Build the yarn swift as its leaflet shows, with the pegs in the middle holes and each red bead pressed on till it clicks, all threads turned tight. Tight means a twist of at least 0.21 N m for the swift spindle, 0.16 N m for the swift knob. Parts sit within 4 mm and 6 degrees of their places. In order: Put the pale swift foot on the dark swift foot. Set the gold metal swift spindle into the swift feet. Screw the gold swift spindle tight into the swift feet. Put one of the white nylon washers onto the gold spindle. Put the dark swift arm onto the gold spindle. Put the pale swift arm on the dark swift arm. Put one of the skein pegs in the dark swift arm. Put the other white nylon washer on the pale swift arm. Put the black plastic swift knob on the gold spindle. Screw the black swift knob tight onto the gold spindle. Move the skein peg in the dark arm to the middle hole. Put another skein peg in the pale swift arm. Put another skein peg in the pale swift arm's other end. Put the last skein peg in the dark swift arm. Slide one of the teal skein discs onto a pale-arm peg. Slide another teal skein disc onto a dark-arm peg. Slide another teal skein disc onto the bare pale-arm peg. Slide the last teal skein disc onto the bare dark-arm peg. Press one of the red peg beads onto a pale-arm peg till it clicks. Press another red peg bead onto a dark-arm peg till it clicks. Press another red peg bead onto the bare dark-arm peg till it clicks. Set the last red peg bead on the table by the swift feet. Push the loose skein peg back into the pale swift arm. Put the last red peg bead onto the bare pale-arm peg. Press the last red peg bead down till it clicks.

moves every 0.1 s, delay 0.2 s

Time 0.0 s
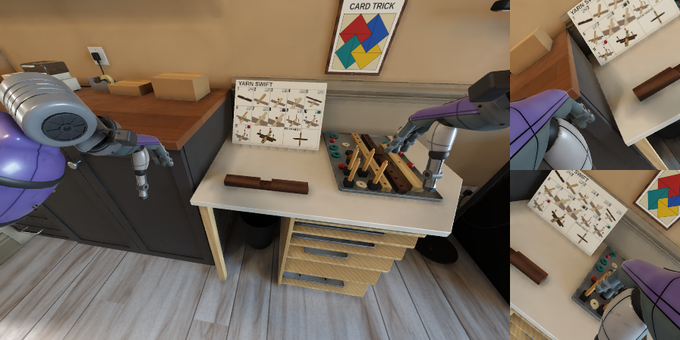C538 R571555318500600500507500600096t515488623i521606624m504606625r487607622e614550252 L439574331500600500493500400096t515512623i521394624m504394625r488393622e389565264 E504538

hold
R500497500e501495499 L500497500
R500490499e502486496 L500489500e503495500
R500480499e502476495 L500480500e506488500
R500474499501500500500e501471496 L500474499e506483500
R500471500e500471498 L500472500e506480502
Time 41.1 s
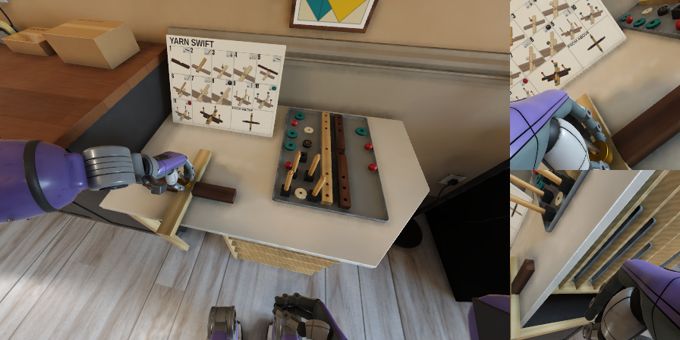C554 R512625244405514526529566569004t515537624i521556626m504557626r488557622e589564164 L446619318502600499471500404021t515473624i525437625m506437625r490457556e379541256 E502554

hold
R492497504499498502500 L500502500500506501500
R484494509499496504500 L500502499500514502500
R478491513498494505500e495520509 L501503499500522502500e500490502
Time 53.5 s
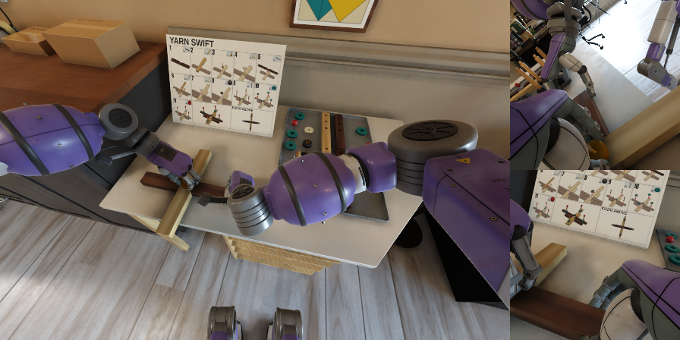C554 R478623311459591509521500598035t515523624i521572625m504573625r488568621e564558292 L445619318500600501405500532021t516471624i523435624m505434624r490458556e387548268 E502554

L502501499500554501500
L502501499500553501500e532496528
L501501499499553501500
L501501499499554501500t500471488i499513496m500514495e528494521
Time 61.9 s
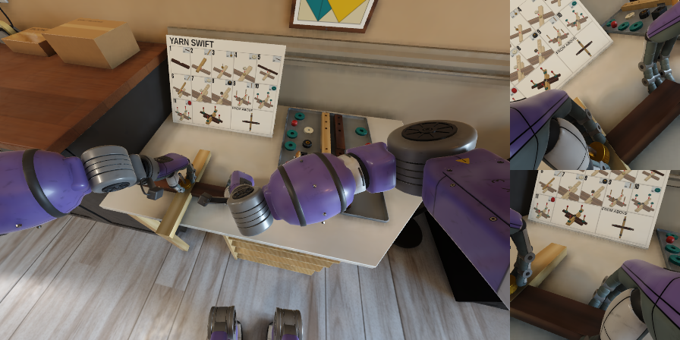C554 R478624311459591509521500598035t515523624i521572626m504573625r487568622e563558292 L446619318500600500461500408024t515473625i524436626m506433627r490460565e379549252 E502554

L500500500500520500500t502476491i499512496m499515494r500500497
L500500500500533500500i498513497e498481506
Rt501519495i499490498m500493498r501497499 L500500500500537500500t501476491m500516494r500500497
L500500501500534500500t502472489i498514496m501517493r500500497e503487513
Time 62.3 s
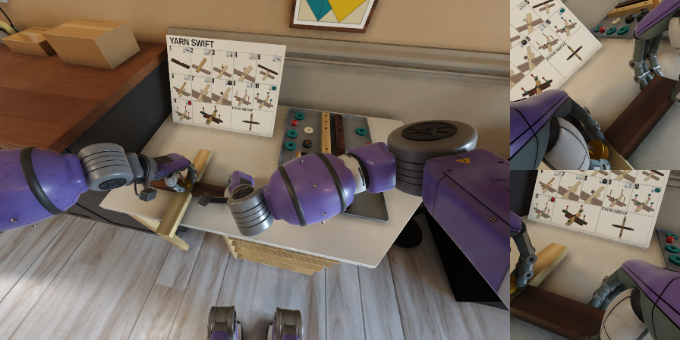C554 R478624311459591509521500598035t515523624i521572626m504573625r487568622e563558292 L446620317500600500445500416021t516470624i524435625m505433625r490460561e378549251 E502554

L500501501500534500500t502467486i498516494m500518492
L500501501500537500500t502465485i498517494m500519492r500499498
L501500500500539500500r500499498
L501500500499543500500i497516494
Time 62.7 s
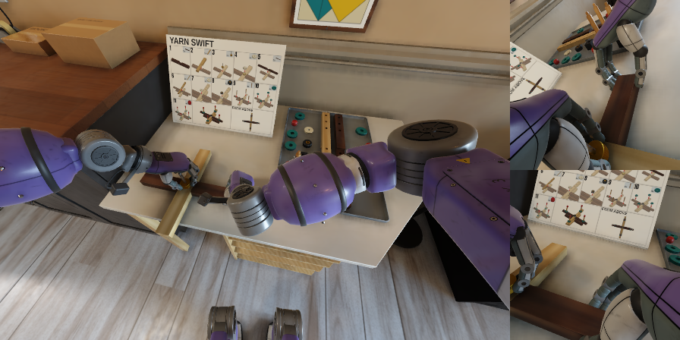C554 R478623311459591509521500598035t515523624i521572626m504573625r487568622e564558292 L446620318499600500412500453021t516471624i524437625m505434625r490460558e379543256 E502554

L501501500499549500500
L501501499499552500500r499499499e525509534
L501500499500553500500
L502500499499554500500
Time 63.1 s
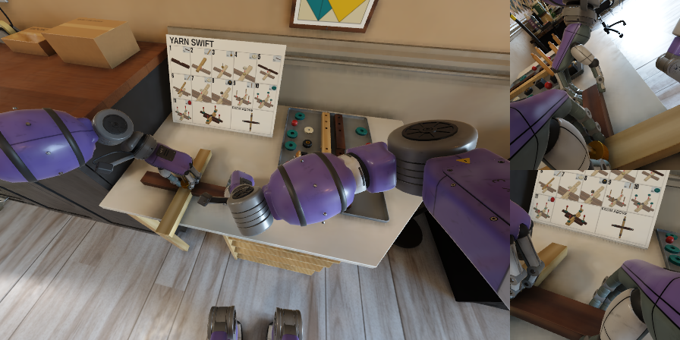C554 R478623311459591509521500598035t515523624i521572626m504573625r487568622e564558292 L446620318500600500401500514020t516471624i524437625m505434625r490459557e385546265 E502554

L502500499499553500500e534504535
L502500499499553501500
L502501499500553501500e533496529
L502501499499553501500t500465484m500517492r500499500
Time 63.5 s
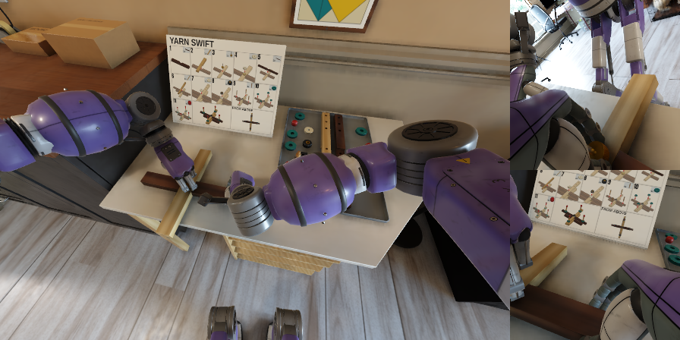C554 R478624311459591509521500598035t515523624i521572626m504573625r487568622e564558292 L445620318501600501437500578021t517471624i524437625m505435625r489458556e397549278 E502554

L502500498499554501500t499468487i498514495m500515493e528495520
L502500498499553501500t499485495i499506498m500507497
L502500498500554501500t500501500i499500500m500501500r500501500
L502500499499539501500t500501500i500499500m500499500e512494508
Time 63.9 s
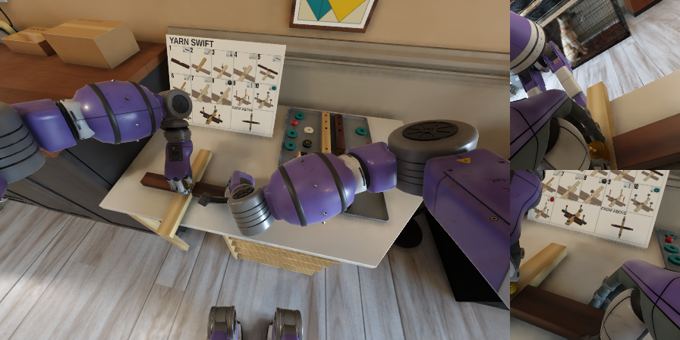C554 R478624311459591509521500598035t515523624i521572626m504573625r487568622e564558292 L446620318501600501506499600021t517471624i524437625m505435625r489457556e408547288 E502554

L501500499t499501500i500499500m500498500
Rt502520495i500489498r500497499 L500501499500505501500t498501500i500499500m500497500
L500501499t498503500i500497500m500496500
Lt497507500i500492500m500494500r500501504
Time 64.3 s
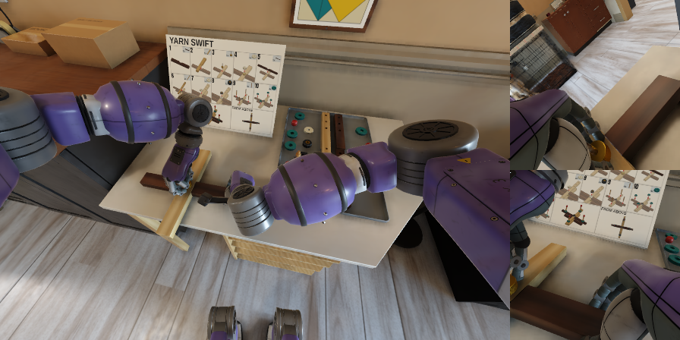C554 R478623311459591509521500598035t515523624i521572626m504573625r487568622e564558292 L446620318500600500548500588026t519474625i524434625m505433625r489458556e413545292 E502554

Lt497507500m501495500r501502506
L500500500500492500500t497505500i500496500m501497500r501502507
L500500500500473500500r500501506
L499499500500456500500t499499500r500500504
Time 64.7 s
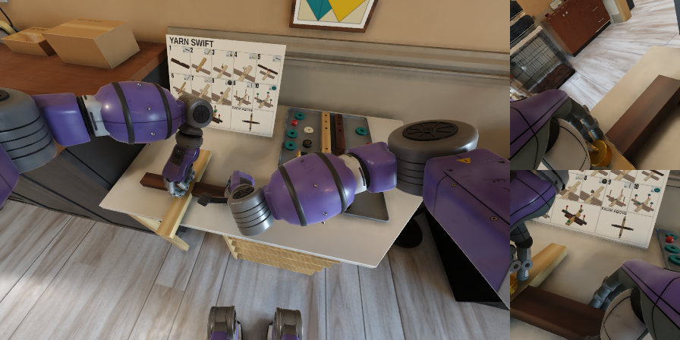C554 R478623311459591509521500598035t515523624i521572626m504573625r487568622e564558292 L446620318500600500548500588038t516481625i524427625m506427625r490460560e413545292 E502554

L499499500500449500500t500498500e482505488
L500499500500448500500r500500501
L500499499500448499500r500500501
L499499499500448499500e469500476
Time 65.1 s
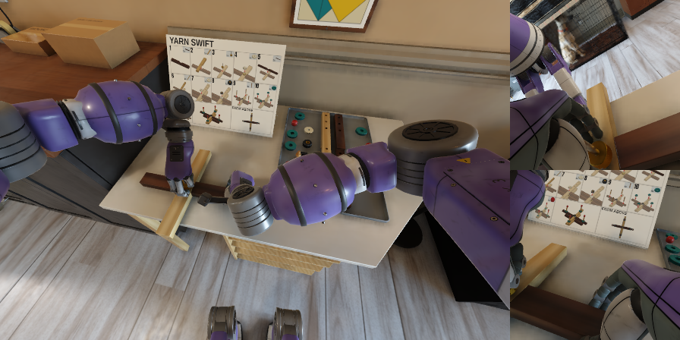C554 R478624311459591509521500598035t515523624i521572626m504573625r487568622e564558292 L446619318499600500489500599038t515480625i524427625m506427625r490460565e409547289 E502554

L499500500500447499500
L500500500500447500500
L500500500500448500500e467495465
L500499500501448499500
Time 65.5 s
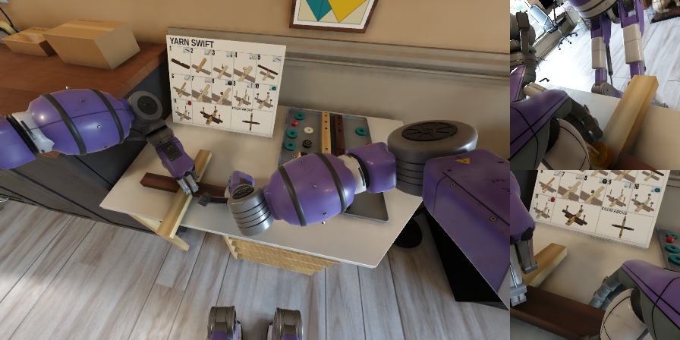C554 R478624311459591509521500598035t515523624i521572626m504573625r487568621e564558292 L446620318499600500424500566038t515480625i524427625m506427625r490460566e397548279 E502554

L500500500501448499500
L500500499501450499500e477489468
L500500499501456500500
L501499499501461500500
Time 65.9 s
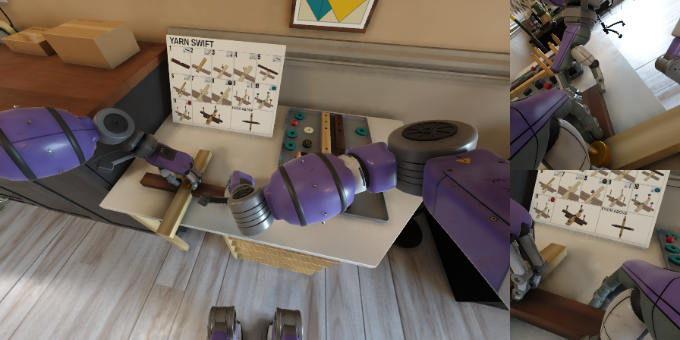C554 R478624311459591509521500598035t515523624i521572626m504573625r487568621e564558292 L446619318499600499401499488038t515480625i524427625m506427625r490460566e383544262 E502554

L501500499501463499500
L501500499501466499500
L501500499500466499500t500495500i500504500m500504500e496509487
L501500500500463500500t500490500i500509500m500510500e498519487
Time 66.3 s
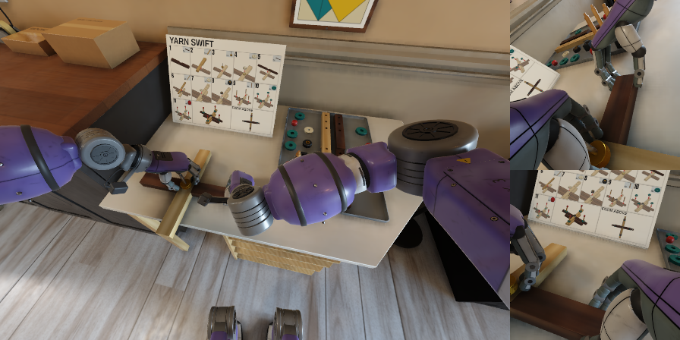C554 R478623311459591509521500598035t515523624i521572626m504573625r487568621e564558292 L446619317499600500417499444038t515480625i524427625m506427625r490460566e379541257 E502554

L500500500500461500500t500487500i500512500m500512500e501525489
L500499502501471500500t500494500i500506500m500506500
L499500501501485500500t502491497i499501499m500505497r500500499
Lt504477491i498506497m499511494r500500497
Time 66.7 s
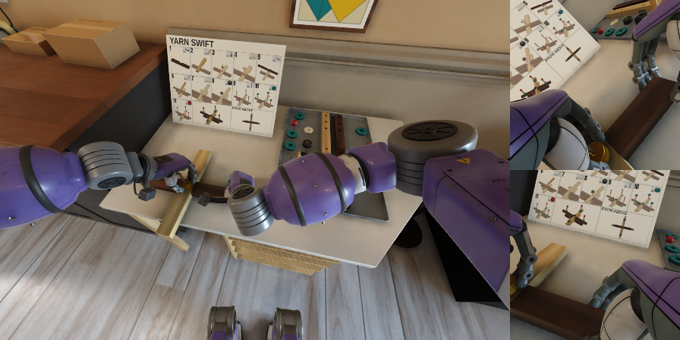C554 R478624311459591509521500598035t515523624i521572626m504573625r487568621e564558292 L446619317500600499455499411024t514473625i524436626m506432627r490460566e378548252 E502554

Lt503475490i498507497m499511494
L500500500500510500500t502478492r500500497
L500501500499526500500t502476491i498512496m500515494r500500497
L500501500499537500500t501477492e499484507
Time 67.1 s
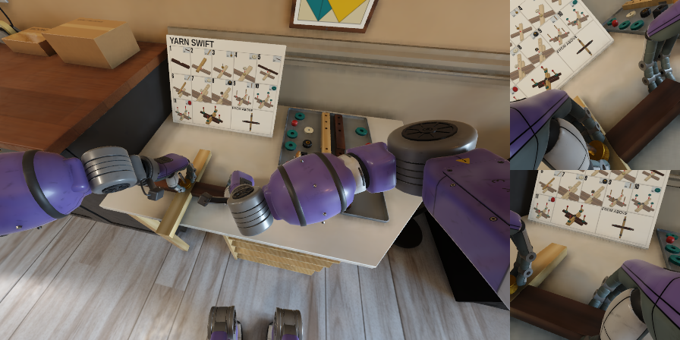C554 R478624311459591509521500598035t515523624i521572626m504573625r487568621e564558292 L446620317500600500461500408022t516470624i523435625m506432625r490460563e379550251 E502554

L500501500500538500500t501475491i499513496m500516494r500500497
L500501500500536500500t502469488i498515496m500518493r500499497
L500501500500537500500t502466485i498516495m499519492
L501501500500539500500r500499498
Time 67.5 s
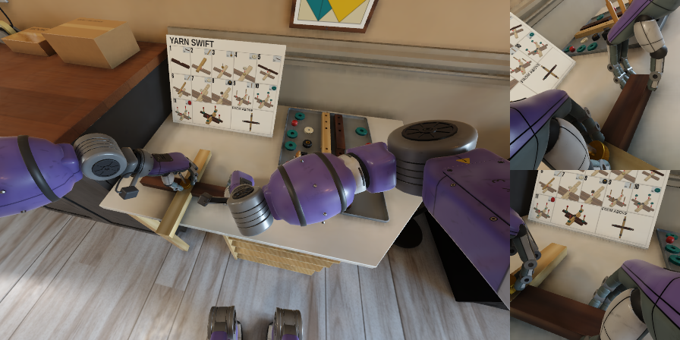C554 R478624311459591509521500598035t515523624i521572626m504573625r487568621e564558292 L446620317499600500423499437021t516471624i524436624m506433625r490460560e378545253 E502554

L501501500500541499500r500499498e512506521
L501501500499546500500
L501500500499551500500
L502500500500552500500t501466485r500499499
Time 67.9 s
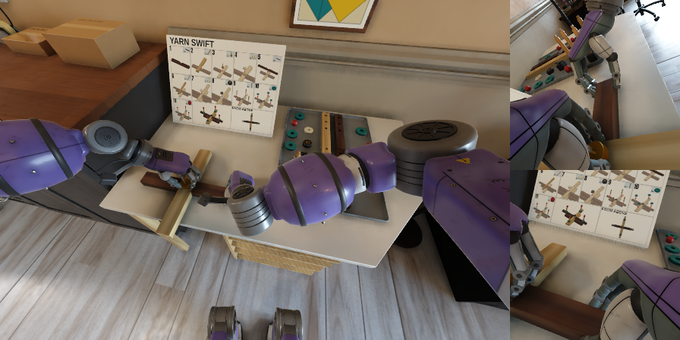C554 R478624311459591509521500598035t515523624i521572626m504573625r487568621e564558292 L446620318500600500400500496020t516471624i524437625m504434625r490458557e383547262 E502554

L502501500500553500500e531507537
L502501499499554500500
L502500499499554501500
L502500499499553501500e534496532
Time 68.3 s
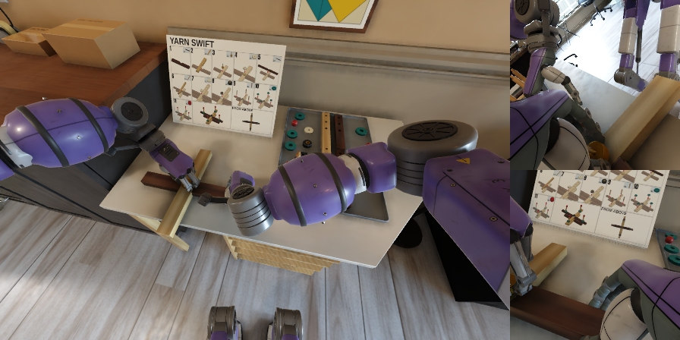C554 R478624311459591509521500598035t515523624i521572626m504573625r487568621e564558292 L446620318500600501418500557020t517471624i524437625m504435625r490457556e391550272 E502554

L502501499500554501500t499465485
L502500499500554501500
L502500498499553501500t498476492i498509497m501511496e525497517
L502501498499554501500t500494498i500502499m500503499
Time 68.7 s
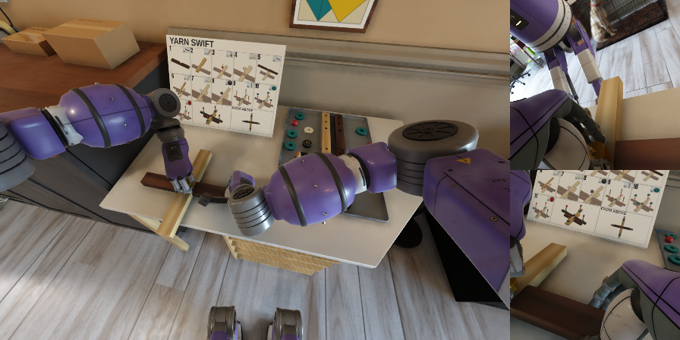C554 R478624311459591509521500598035t515523624i521572626m504573625r487568621e564558292 L445620318501600501478499598020t517471624i524437625m504435625r490457556e404549285 E502554

L502501499499547501500t500501500i500499500m500499500
L502500499500529501500t500501500i500499500
Lt498501500i500498500m500498500
Lt498502500i500498500m500497500
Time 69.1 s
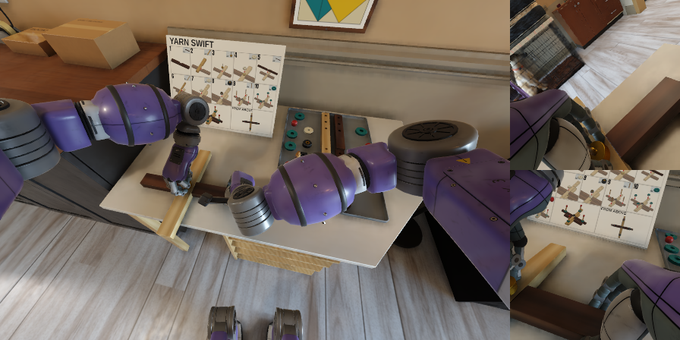C554 R478624311459591509521500598035t514523624i521572626m504573625r487568621e564558292 L446620318501600500545500589024t519473624i524435625m504434625r490457556e412548290 E502554

L500501499t498507500i499494500m500493500r500501502
Lt497507500i499493500m501495500r500501505
Lt498504500r500501506
L499500500500492500500i500498500m502500500r500501506
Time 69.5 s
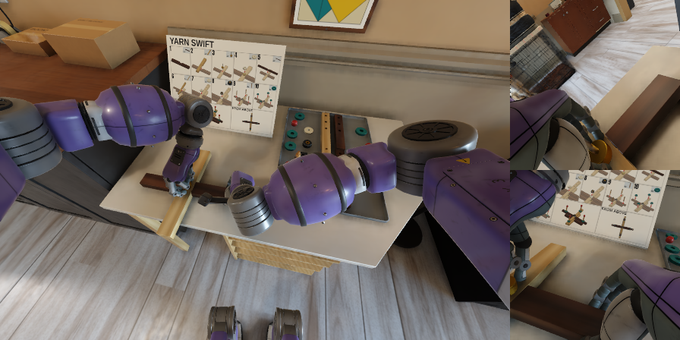C554 R478624311459591509521500598035t514523624i521572626m504573625r487568621e564558292 L446620318500600500548500588033t517477625i524430625m504429625r490458557e413548291 E502554

L499499500500473500500m501500500r500501505e494500497
L499499500500457500500t500499500r500501504
L500499500500449500500
L500499499500448500500e477503484
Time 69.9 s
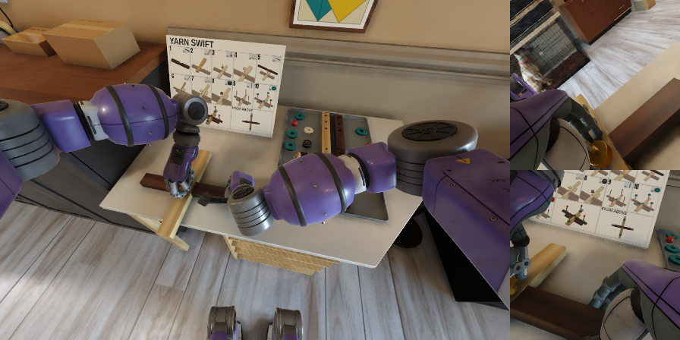C554 R478624311459591509521500598035t514523624i521572626m504573625r487568621e563558292 L446620317500600500526500597038t515480624i524427625m506427625r490459564e412548290 E502554

L500499499500447500500
L499499500500448499500
L499501500500448499500e468499472
L499500500500447499500
